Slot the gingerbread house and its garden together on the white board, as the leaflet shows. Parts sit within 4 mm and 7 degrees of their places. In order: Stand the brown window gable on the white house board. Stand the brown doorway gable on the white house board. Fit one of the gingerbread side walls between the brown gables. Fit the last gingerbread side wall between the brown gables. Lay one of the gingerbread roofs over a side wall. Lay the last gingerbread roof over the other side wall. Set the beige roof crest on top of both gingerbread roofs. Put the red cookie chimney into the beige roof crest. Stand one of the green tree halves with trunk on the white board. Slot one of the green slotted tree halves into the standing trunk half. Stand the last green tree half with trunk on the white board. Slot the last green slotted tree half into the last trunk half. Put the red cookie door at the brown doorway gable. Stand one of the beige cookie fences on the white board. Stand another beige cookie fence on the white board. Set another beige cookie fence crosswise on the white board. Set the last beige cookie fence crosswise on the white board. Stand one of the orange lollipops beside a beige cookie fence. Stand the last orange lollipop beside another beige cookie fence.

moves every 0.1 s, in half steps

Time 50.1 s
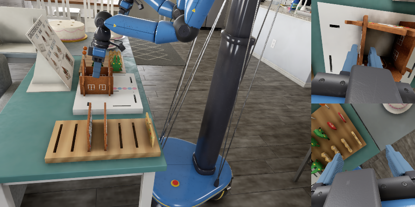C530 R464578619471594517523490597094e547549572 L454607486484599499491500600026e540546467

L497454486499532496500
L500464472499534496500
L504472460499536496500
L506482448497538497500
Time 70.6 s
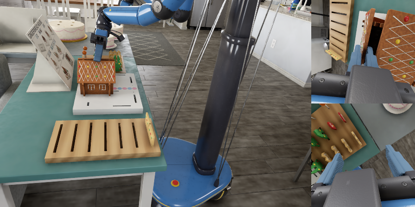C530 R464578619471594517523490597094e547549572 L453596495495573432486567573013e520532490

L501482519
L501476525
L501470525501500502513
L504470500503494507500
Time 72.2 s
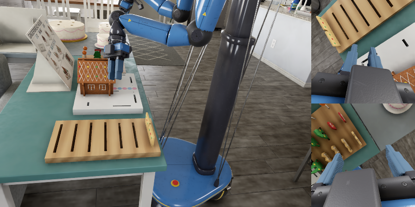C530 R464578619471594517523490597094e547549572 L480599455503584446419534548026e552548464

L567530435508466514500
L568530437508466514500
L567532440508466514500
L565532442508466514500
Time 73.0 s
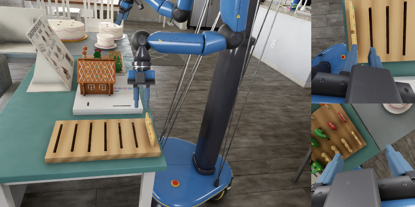C530 R464578619471594517523490597094e547549572 L508612430508592461400509502026e581547462

L542522464508468514500
L534520472506472515500
L524516478504476511500
L513512489502486506500
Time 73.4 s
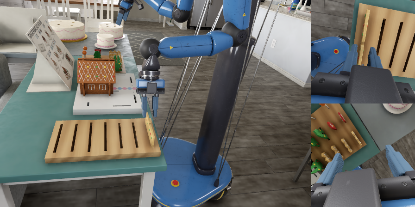C530 R464578619471594517523490597094e547549572 L514617425506594467402500482026e585546467

L503508497
hold
hold
hold
L502514495
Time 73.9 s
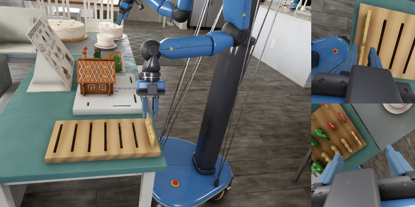C530 R464578619471594517523490597094e547549572 L514617425506594467402500482026e585546467

L502526489
L502530489
L501528491
L502520493
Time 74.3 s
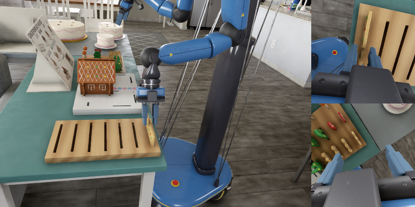C530 R464578619471594517523490597094e547549572 L515624422506594467402500482026e583547468

L502510495
L501504497
hold
hold
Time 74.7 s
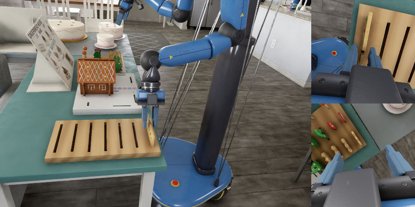C530 R464578619471594517523490597094e547549572 L515625422506594466402500482026e583547468

L500500500500500500482
hold
hold
hold
hold
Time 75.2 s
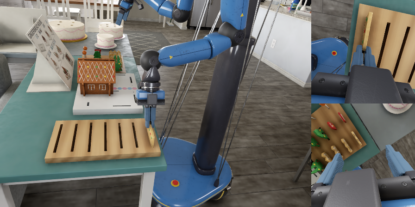C530 R464578619471594517523490597094e547549572 L515625422506594466402500482007e583547468

hold
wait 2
L500486500
L500472500
L500458500
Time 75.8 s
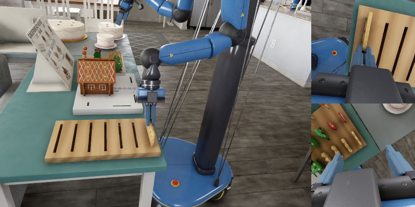C530 R464578619471594517523490597094e547549572 L515622422506594466402500482007e584546468

L499448503
L490446513500508500500
L479448523500518500500
L471450535500524500500
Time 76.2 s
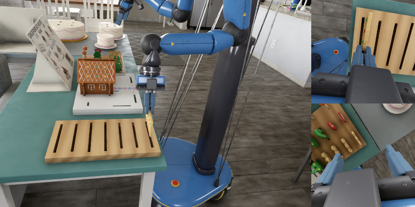C530 R464578619471594517523490597094e547549572 L513612424505594466401500486007e586546468

L466452544500530500500
L458454551500534500500
L452456558500536500500
L447456562500538500500
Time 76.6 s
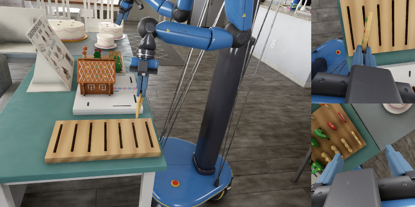C530 R464578619471594517523490597094e547549572 L505601434496594466400500510007e586546462

L443456568502538499500
L442458570502538499500
L439460573500538500500
L437462576500538500500
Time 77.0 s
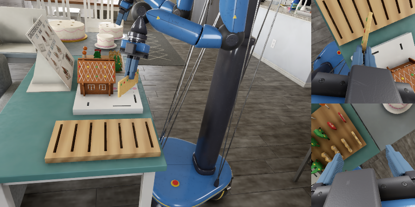C530 R464578619471594517523490597094e547549572 L491591451486594468409500542007e577548459

L437464576500538500500
L437466576502538499500
L438468578503540501500
L439472575501538502500
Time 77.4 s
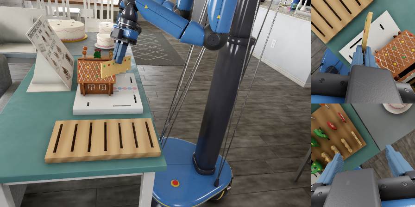C530 R464578619471594517523490597094e547549572 L477583468477594474425500567007e564549460

L440476573500538500500
L444478571500538500500
L446482571501538502500
L448488565503538501500
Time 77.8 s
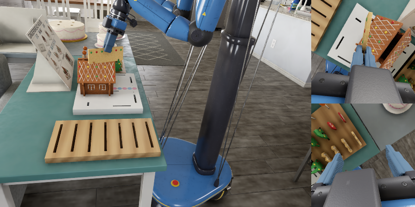C530 R464578619471594517523490597094e547549572 L464579484470594481448500585007e552548465

L454492559502538499500
L458500553500534500500
L464508546500532500500
L471518537502526499500
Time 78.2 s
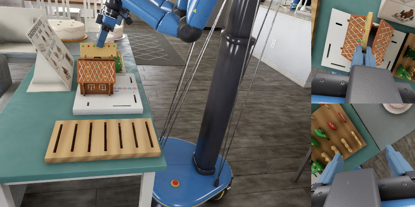C530 R464578619471594517523490597094e547549572 L455579496467594490473500596007e544546470

L480522527502520499500
L489516515500512500500
L497508503
hold
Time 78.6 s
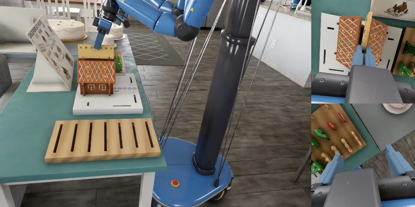C530 R464578619471594517523490597094e547549572 L452583500467594493482500598007e542546471

hold
hold
L500500500
L500504500
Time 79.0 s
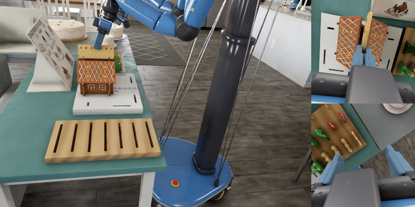C530 R464578619471594517523490597094e547549572 L452583500467594494482500598007e542546471

L502506499
L502506499
L502506499
L500504500
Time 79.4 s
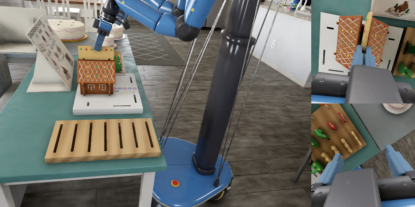C530 R464578619471594517523490597094e547549572 L452584500467594494482500598007e542546470

L500504500
L500504500
L500506500
L500506500
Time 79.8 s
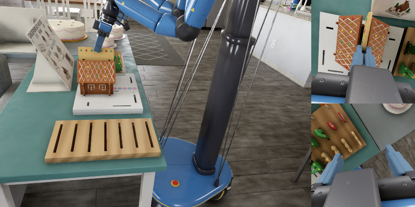C530 R464578619471594517523490597094e547549572 L452586500467594494482500598007e542546470

L500508500
L502510499
L502512499
L500512500
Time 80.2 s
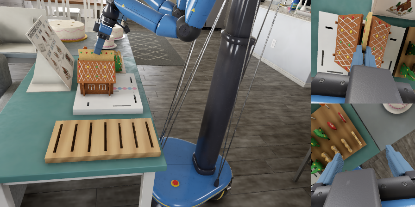C530 R464578619471594517523490597094e547549572 L452588500467594493482500598007e543546470

L500510500
L500508500
L500508500
hold
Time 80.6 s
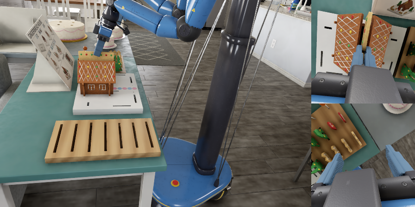C530 R464578619471594517523490597094e547549572 L452590500467594493482500598007e543546470

hold
hold
R480524497498492501460 L500500500500500500519
R458550493496486501460 L502494499
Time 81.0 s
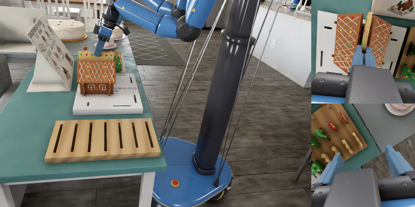C530 R462580619470594516521490597094e546549572 L452590500467594494482500598007e543546470

R444568490496480501460 L504472500502500499500
R435580487494476502500 L509450494502498499500
R430584486494474502460 L515444473503496501500
R431584484494472502460 L523450448502496499500
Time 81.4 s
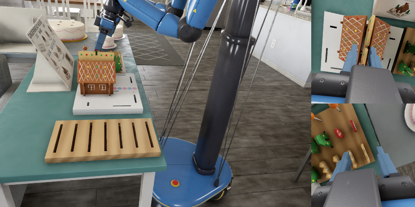C530 R446599616467594505501495600054e538547576 L455580496466594495480499598026e544547469

R433580483493474503469 L530462424499496498500
R438576485494476502500 L533472408497494499500
R451560489496478501500 L535482398497494499500
R465544492496482501500 L536490394497494497500
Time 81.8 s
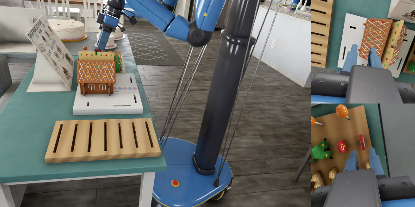C530 R434614613467594495484499599026e526544581 L462574475468594493476500597026e552548463

R481526495 L536496394495494498500
R493512498 L533498393495492498500
L532500391495492498500
L532504391493492498500
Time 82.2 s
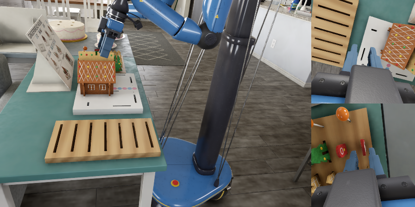C530 R432617612466594494481500598026e522542583 L469574452470595488471503596026e560549461

L532506391493492498500
L532506391495492498500
L532508391495492498500
L531508391495492498500
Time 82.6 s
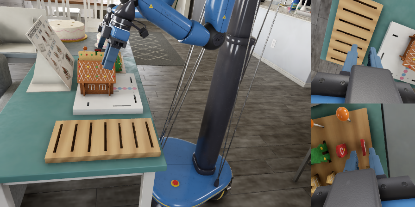C530 R432617612466594494481500598026e522542583 L476575428472594484466506594026e564549461

L530508390495492498500
L528508390496494500500
L528508395496494500500
L527508404495494498500
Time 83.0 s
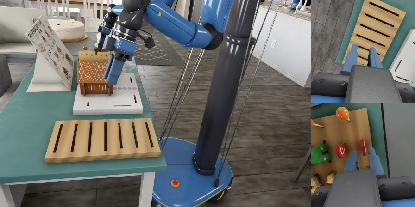C530 R432617612466594494481500598026e522542583 L482577405473594480462508592026e561549459

L521506421
L515504440497496499500
L508502467
hold
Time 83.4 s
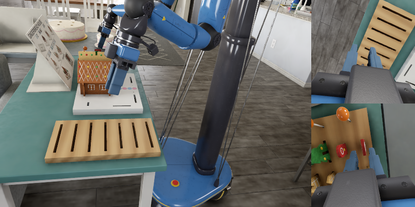C530 R432617612466594494482499598026e522542583 L485578394474594479460510591026e558549456

hold
hold
hold
R496514500
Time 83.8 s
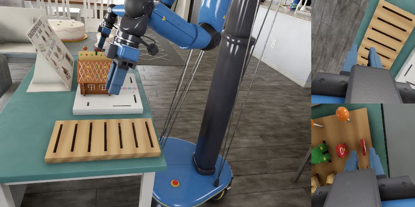C530 R432617613466594494482499598026e522542583 L485578394474594478460510591026e558549456

R489528498
R487530499
R489528500
R493520498
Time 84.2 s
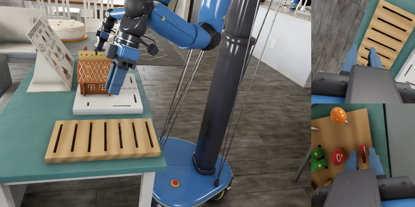C530 R430624612466594494481500598026e518540584 L485578394474594478460510591026e558549456

R497510499
hold
R500500500
R500498500500500500481
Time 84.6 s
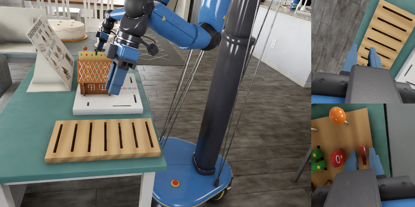C530 R429625612466594494481500598026e516540585 L485578394474594478460510591026e558549456

hold
hold
hold
R500500500
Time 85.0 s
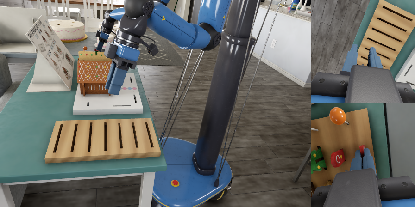C530 R429625612466594494481500598007e517540585 L485578394474594478460510591026e558549456

hold
hold
hold
hold
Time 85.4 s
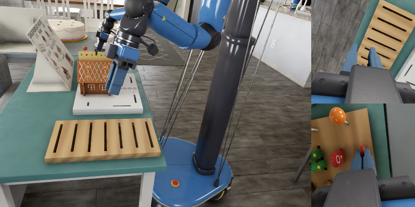C530 R429625612466594494481499598007e516540585 L485578394474594478460510591026e558549456

R500488500
R500474500
R500458500
R503448497500498500500
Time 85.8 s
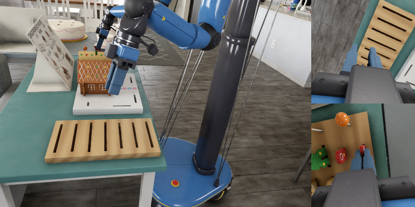C530 R429618612466594494481499598007e519541584 L485578394474594478460510591026e558549456

R502440484500492500500
R505438468500484500500
R507436452500476500500
R510436438500470500500
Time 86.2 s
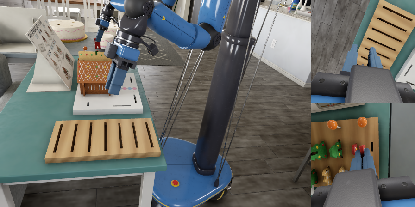C530 R431604604467594490468499595007e523543580 L485578394474594478460510591026e558549456

R512438427500464500500
R514442415500462500500
R517446407500462500500
R520450402497462499500
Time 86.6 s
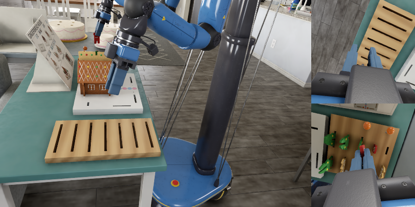C530 R434593588470594483446498584007e527545575 L485578394474594478460510591026e558549456

R518452398497460499500
R519456396497460499500
R521458395499460498500
R521460395500460500500
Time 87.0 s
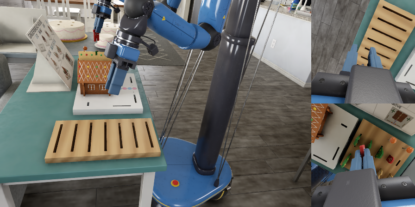C530 R439581562478594474421499561007e529546571 L485578394474594478460510591026e558549456

R520464393498462501500
R520466393497462499500
R520468393497460499500
R520472393497460499500
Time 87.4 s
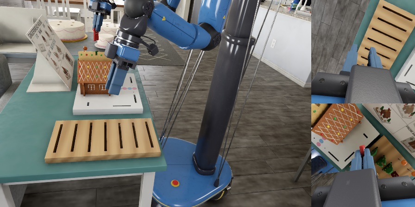C530 R443575542486594469408499539007e527545566 L485578394474594478460510591026e558549456

R521474395497462499500
R522478397500462500500
R522484401500462500500
R520488408497462499500
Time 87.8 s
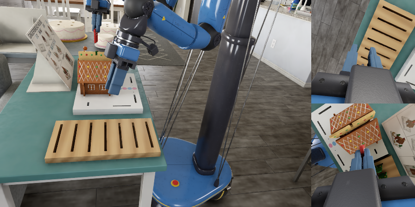C530 R448570517497594466400500507007e522543559 L485578394474594478460510591026e558549456

R519494417497464499500
R517502427500468500500
R513512441500474500500
R510516455500480500500
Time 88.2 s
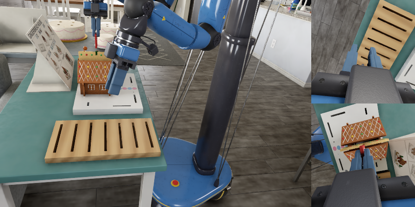C530 R451571503505594466401500486007e518541553 L485578394474594478460510591026e558549456

R506512476500488500500
R502506495
hold
R501500502
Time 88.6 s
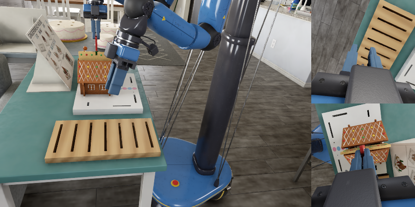C530 R452573500507594467402500481007e518540552 L485578394474594478460510591026e558549456

R500500500
hold
hold
R498504501
R498508501
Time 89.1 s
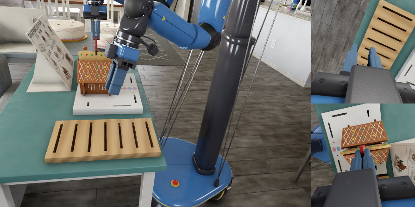C530 R452573500507594467402500481007e518540552 L485578394474594478460510591026e558549456

R498510501
R501512502
R501512502
R500510500
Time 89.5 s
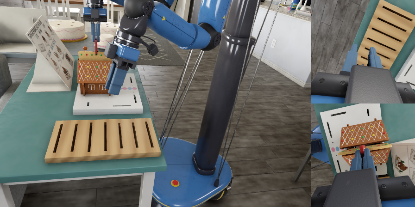C530 R452576500507594467402500481007e518541552 L485578394474594478460510591026e558549456

R500510500
R500510500
R500510500
R500508500
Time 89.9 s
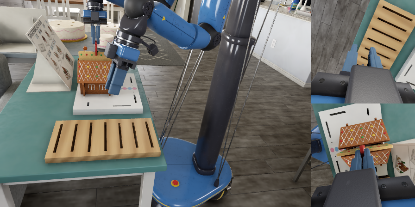C530 R452578500507594467402500481007e519541552 L485578394474594478460510591026e558549456

R500506500
R500506500
R502506499
R502506499
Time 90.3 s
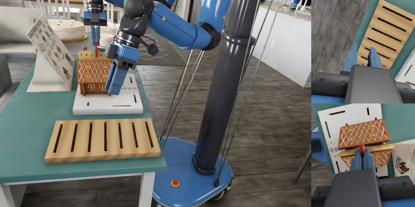C530 R452580500507594467402500481007e519541552 L485578394474594478460510591026e558549456

R500508500
R500510500
R501510502
R501510502
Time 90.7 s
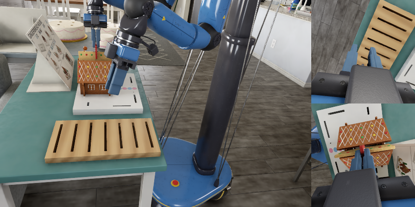C530 R452582500507594467402500481007e519541552 L485578394474594478460510591026e558549456

R500506500
R500502500
hold
hold
R500500500500500500519
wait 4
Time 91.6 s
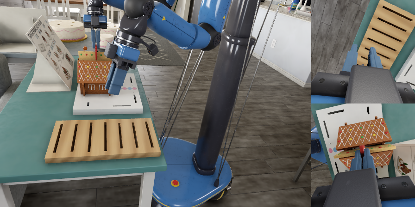C530 R452583500507594467402500481007e519541552 L485578394474594478460510591026e558549456

hold
hold
hold
hold
hold
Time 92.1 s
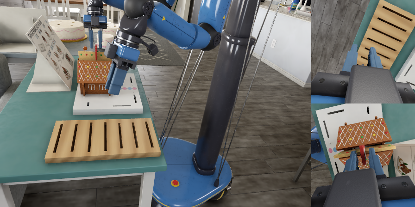C530 R452583500507594467402500481026e519541552 L485578394474594478460510591026e558549456

R500490506500504500500
R497470525502516499500
R493458543504526499500
R495462553505532496500
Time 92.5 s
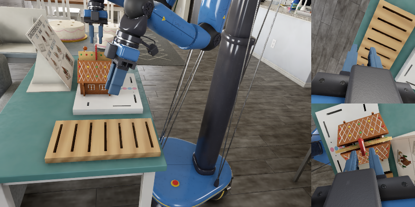C530 R451577505503594467400501492026e520542554 L485578394474594478460510591026e558549456

R500472560507536495500
R505486562507538495500
R510498563505538496500
R515508565505538496500
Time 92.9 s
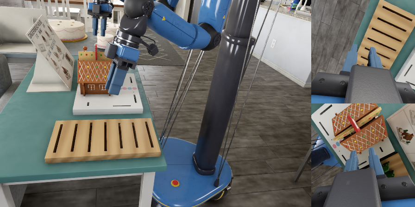C530 R452574519497596471402504521026e525544559 L485578394474594478460510591026e558549456

R520514567504538494500
R523518569506538493500
R526520572506538493500
R530520572506538493500
